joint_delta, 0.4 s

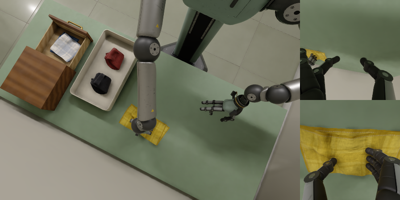R joints 77 -13 -134 24 -58 29 46, 654 -43 798, 1 0 -100, -7 100 0, 76, tips 0 -44 145, 23 47 146, 0 50 146, -23 49 146. L joints 11 79 -42 133 -38 -38 23, 426 298 890, 49 -14 -86, 4 99 -13, 52, tips 0 36 145, 23 -102 129, 0 -34 147, -23 -103 129. Torso joints 797. Base. Camera 622 -5 1783, -12 -6 -99, -46 89 0

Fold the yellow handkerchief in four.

R500500501503498495500473t500515498i500490500m500489501r500490500 L501499500500498500501501t500500500m500500500r500500500 B500500500
